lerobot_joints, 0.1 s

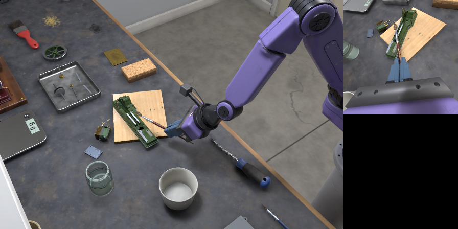R joints 51 -73 33 125 -122 28 -23, 515 -25 957, 68 -16 -72, -28 -96 -5, 5. Camera 407 561 1688, 12 -66 -74, -98 -18 0
{"j1.pos": 51.4, "j2.pos": -73.2, "j3.pos": 32.9, "j4.pos": 124.8, "j5.pos": -122.5, "j6.pos": 28.2, "j7.pos": -23.3, "grip.pos": 6}

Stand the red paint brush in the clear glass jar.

{"j1.pos": 48.5, "j2.pos": -70.4, "j3.pos": 26.7, "j4.pos": 124.9, "j5.pos": -113.4, "j6.pos": 24.9, "j7.pos": -23.8, "grip.pos": 0}
